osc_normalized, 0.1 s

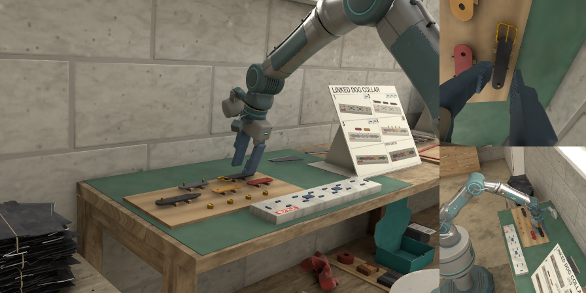R 714 -147 872, 30 -3 -95, 95 -8 30, 36. Camera -98 691 1185, 71 -67 -23, -67 -74 8

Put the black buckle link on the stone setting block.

[0.002, -0.050, -0.002, 0.000, 0.001, 0.019, 0.20]
